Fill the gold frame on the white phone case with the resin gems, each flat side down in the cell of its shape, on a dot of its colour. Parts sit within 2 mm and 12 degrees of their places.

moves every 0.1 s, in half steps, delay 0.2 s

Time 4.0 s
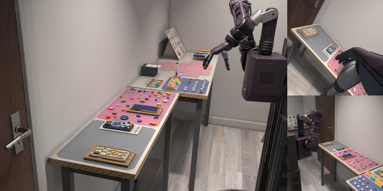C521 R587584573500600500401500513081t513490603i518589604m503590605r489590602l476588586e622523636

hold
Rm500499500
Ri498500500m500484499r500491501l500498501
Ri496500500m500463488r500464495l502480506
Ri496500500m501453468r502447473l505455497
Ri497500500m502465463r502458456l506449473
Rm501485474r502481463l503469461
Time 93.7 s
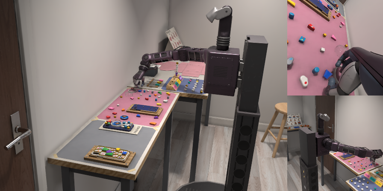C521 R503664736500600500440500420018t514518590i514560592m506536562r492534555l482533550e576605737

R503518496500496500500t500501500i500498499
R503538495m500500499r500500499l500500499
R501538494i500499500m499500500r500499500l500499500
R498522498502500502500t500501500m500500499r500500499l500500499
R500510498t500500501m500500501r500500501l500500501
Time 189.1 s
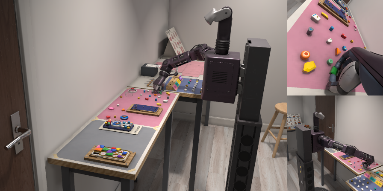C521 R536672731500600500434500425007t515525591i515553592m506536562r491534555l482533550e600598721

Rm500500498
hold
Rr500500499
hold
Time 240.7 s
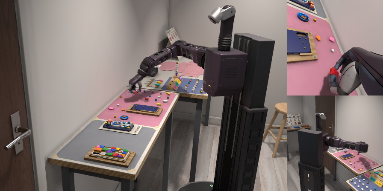C521 R495657678501600500408501462006t514525591i515550592m505536560r492534554l482533548e563596733

R484500374500532500500
R484498374500530500500
R484500374500530500500e396514398
R485500373498530500500e400496378
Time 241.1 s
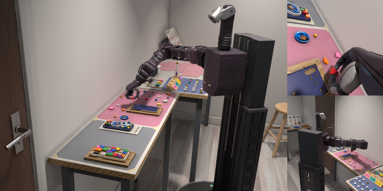C521 R491656652500600501401500483006t514525591i515550592m505536560r492534554l482533548e540600718

R485498373500530500500e409472365
R486498375500530500500e422452352
R487498373500530500500
R486498375500530500500
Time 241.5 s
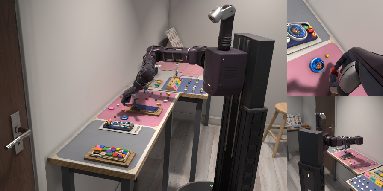C521 R488657626501600500400501505006t514525591i515550592m505536560r492534554l482533548e520595690

R486498375500528500500e480434325
R484498374502528502500e499442331
R485496381500528502500e513488356
R491500394500524502500e520520378
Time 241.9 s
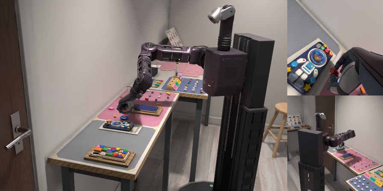C521 R484656600501600501403500526006t514525591i515550592m505536560r492534554l482533548e516585656

R494498425500516502500e520516410
R497498453500510502500e518506442
R500498480e509502477
hold
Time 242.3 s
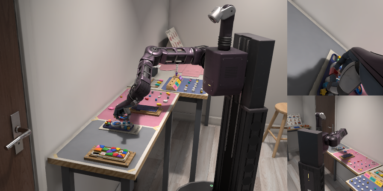C521 R482656583500600501408500539006t514525591i515550592m505536560r492534554l482533548e520588636

R500498500
hold
hold
B501503500
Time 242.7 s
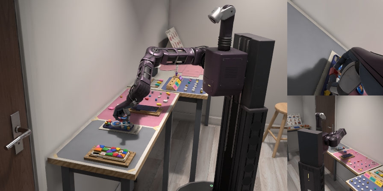C521 R482656582500600500408500539006t514525591i515550592m505536560r492534554l482533548e520588635

B502513500
B505527500
B508540500
B509550500
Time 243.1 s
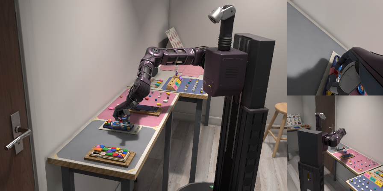C521 R482656578500600500408500539006t514525591i515550592m505536560r492534554l482533548e520588629

B510556500
B511559500
B511558500
B510554500
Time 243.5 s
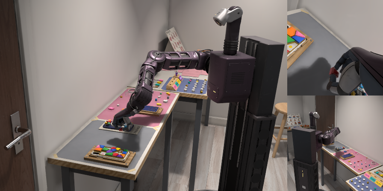C521 R483656556500600500408500539006t514525591i515550592m505536560r492534554l482533548e521588612

B508545500
R504498503 B507535500
B504523500
B502509500
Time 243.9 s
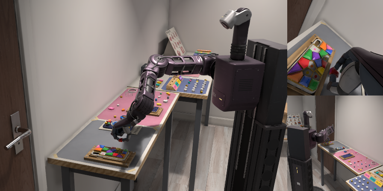C521 R484656533500600501408500539006t514525591i515550592m505536560r492534554l482533548e522588588

hold
hold
hold
hold
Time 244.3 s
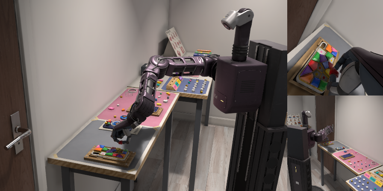C521 R484656530500600500408500539006t514525591i515550592m505536560r492534554l482533548e522588582

hold
hold
hold
R502506498
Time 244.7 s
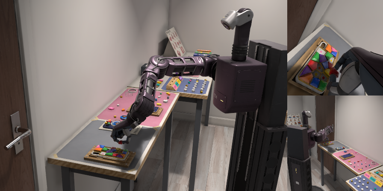C521 R485656529500600500408500539006t514525591i515550592m505536560r492534554l482533548e522588582

R502514498
R504520499
R504520499
R502518498e498522500
R502516498500502500500
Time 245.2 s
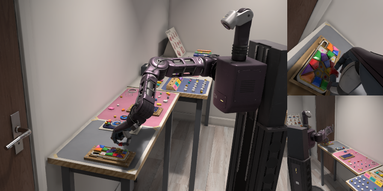C521 R485659529500600500408500539006t514525591i515550592m505536560r492534554l482533548e522590582

R502512498
R502508498
hold
R502500500
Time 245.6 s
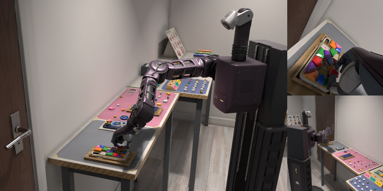C521 R485663529500600500408500540006t514525591i515550592m505536560r492534554l482533548e523594581

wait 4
R504498501
hold
hold
hold
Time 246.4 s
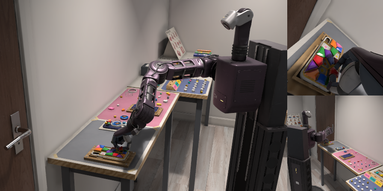C521 R485663529500600500408500540006t514525591i515550592m505536560r492534554l482533548e523594581

hold
hold
R502498498
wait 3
Ri500499500
Rt500501500i500499500
Rt500498500i500502500
Rt500496501i500503500
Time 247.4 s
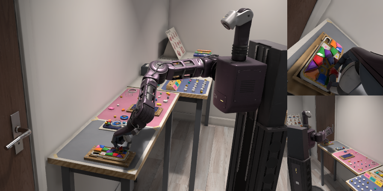C521 R485663529500600500408500540006t514525591i515550592m505536560r492534554l482533548e523594581

Rt500497500
Rt500500499i499504500m500500501r500500501l500500501
Rt500501499
Rm500500502l500500501
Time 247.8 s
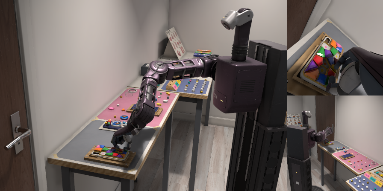C521 R485663529500600500408500540010t514522591i515554592m505536560r492534554l482533548e523594581

Ri500500499r500500501l500500501
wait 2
R502484500t499493501i499507500
R501468506500496500500
R501464527500488500500t500495500e491446533
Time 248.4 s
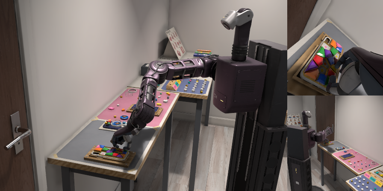C521 R485663529500600500408500540010t514523590i514555591m505536562r492534555l482533550e523594581

R500470553500478500500e486436558
R497482587500466500500e482444602
R496494613500456500500e483466637
R497498626500450500500e493482658
